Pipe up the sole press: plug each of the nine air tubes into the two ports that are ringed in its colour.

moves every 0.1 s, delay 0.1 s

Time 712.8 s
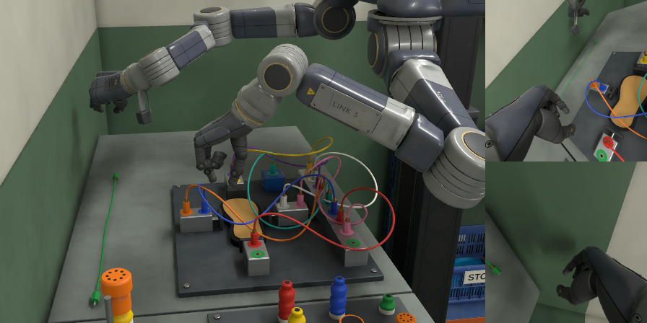C522 R418602576482564575402490485011t515529625i515565626m507544574r490540566l478539559e480559615 L490602475500600501594501465012t514472625i515434625m506457574r490460566l478461560e582581437

L474500492486490507500e479488494
R501501501 L474501492485490506500
L474501492485491506500
R501501501 L474502491485491505500
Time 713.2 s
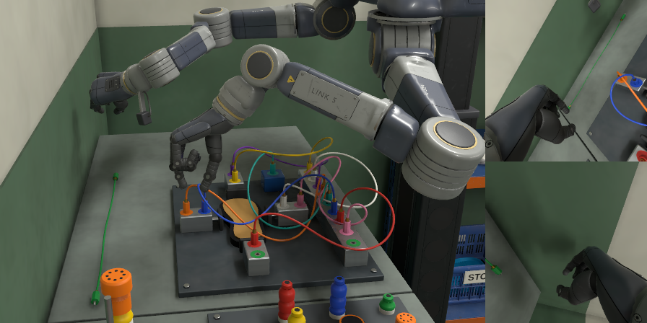C522 R418602576482564575402490485011t515529625i515565626m507544574r490540566l478539559e480559615 L478602470492597479598503479012t514472625i515434625m506457574r490460566l478461560e572576435

R501502501 L475502490485490505500
R501502501 L475503490484490504500
R501502501 L475503490484490504500
R501504502 L475504490484490503500e464492508
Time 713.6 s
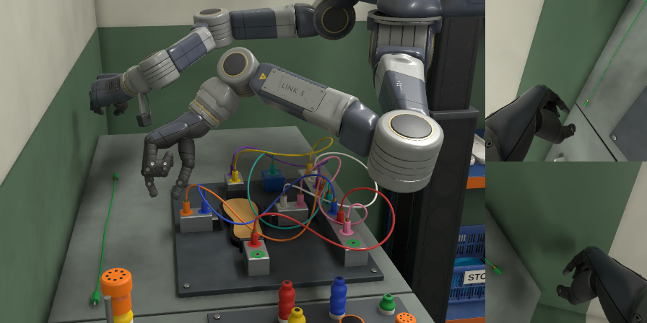C522 R418603576482564575402489485011t515529625i515565626m507544574r490540566l478539559e480560615 L466603464491590456600506492012t514472625i515434625m506457574r490460566l478461560e559574435

R501505502 L475505491484490502500e463492510
R501506501 L475507491484490502500e463494513
R501509501 L474510491484491502500
R501514501 L470515490484491501500
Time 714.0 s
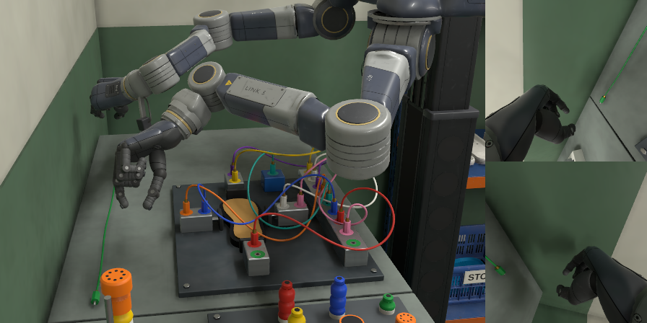C522 R418606576482564575402489485011t515529625i515565626m507544574r490540566l478539559e481561615 L455606458497576435599508506012t514472625i515434625m506457574r490460566l478461560e543571440

R501521501500499500500 L467522490486492500500
R501530500 L468531491491495500500
R502538501 L473539493496498500500e480513521
R502544501 L483545496e488516517
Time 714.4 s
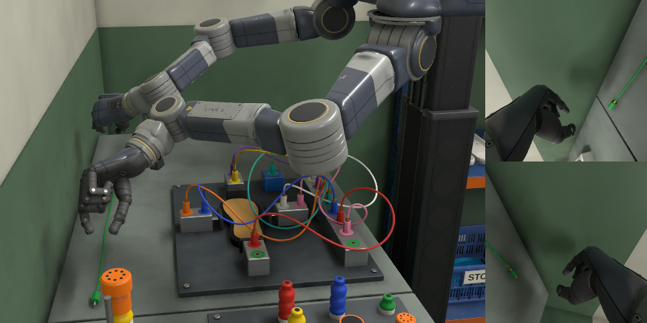C522 R418617576481564575402490484011t515529625i515565626m507544574r490540566l478539559e481566614 L441617453505564423598510515012t514472625i515434625m506457574r490460566l478461560e529573449

R502546500 L492547498e494519515
R502543500 L498544499
R501536501 L500538500
R501521501 L501522501
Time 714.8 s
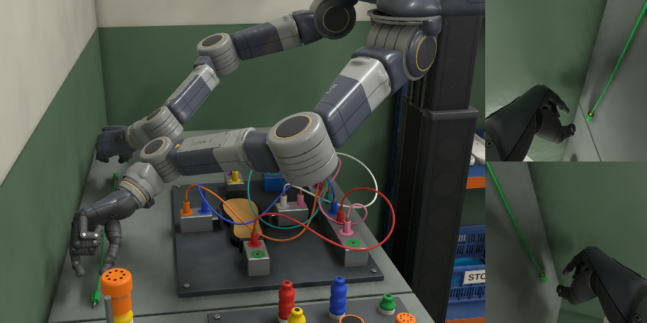C522 R418636576481563575402490484011t515529625i515565626m507544574r490540566l478539559e484576610 L437636452505564423598510515012t514472625i515434625m506457574r490460566l478461560e525581456

R501506501 L502507501
R501499501
R501499501
hold
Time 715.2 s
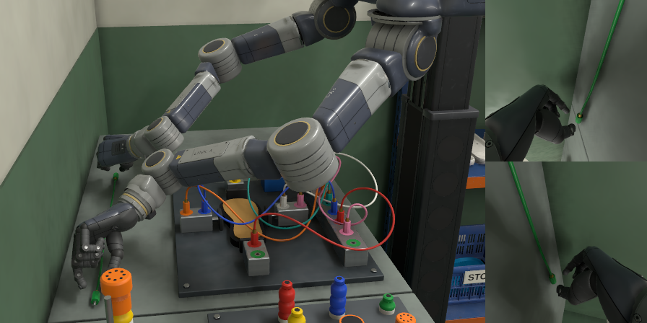C522 R418640576481564575402490484011t515529625i515565626m507544574r490540566l478539559e485579608 L437640452505564423598510514012t514472625i515434625m506457574r490460566l478461560e525584457

hold
L500498501
L500497501
hold
hold
